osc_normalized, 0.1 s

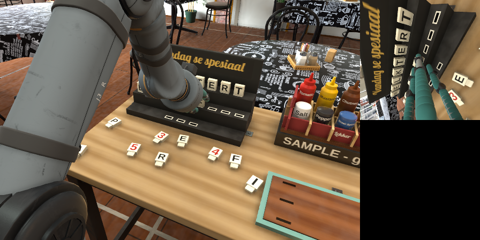R 790 -11 97, 79 3 -61, -31 -85 -43, 39. Base. Camera 153 -252 511, 74 35 -58, 43 -90 1

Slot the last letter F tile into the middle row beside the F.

[-0.075, -0.052, 0.023, -0.005, 0.103, 0.021, 0.30, 0.000, 0.000, 0.000]
